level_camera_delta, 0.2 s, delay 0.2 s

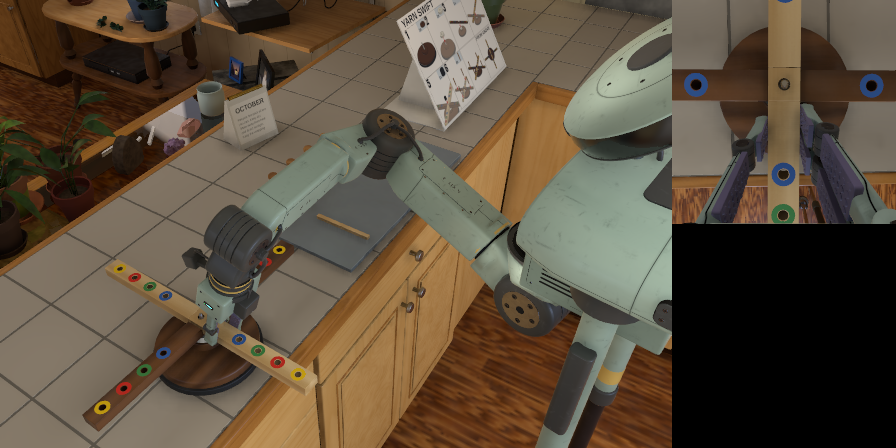R -211 781 673, -26 95 18, 58 0 82, 29. Base. Camera 869, -2 64 77, 100 3 0

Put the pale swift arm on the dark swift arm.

R500505500500500500471 B500500500
